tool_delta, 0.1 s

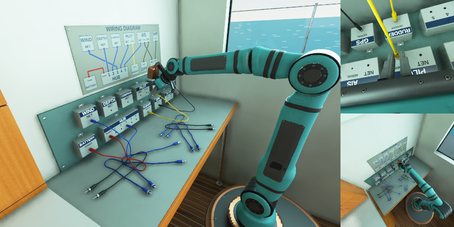R -112 339 984, -62 70 36, -51 0 -86, 12. Camera 531, -2 44 90, 100 4 0

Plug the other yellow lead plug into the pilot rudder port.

R499500502500500500489
